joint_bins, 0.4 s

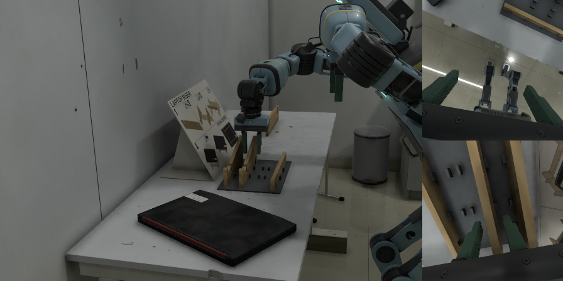R joints 134 15 -110 77 -76 76 157, 586 -71 72, 0 0 -100, 99 -15 0, 36. L joints 154 39 -79 123 128 -101 90, 337 141 311, 0 0 -100, 0 -100 0, 110. Torso joints 314. Base. Camera 517 1606 609, 12 -95 -28, -99 -11 -4

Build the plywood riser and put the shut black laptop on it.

125 128 126 128 126 125 128 82 128 128 128 128 128 128 128 255 128 128 128 128
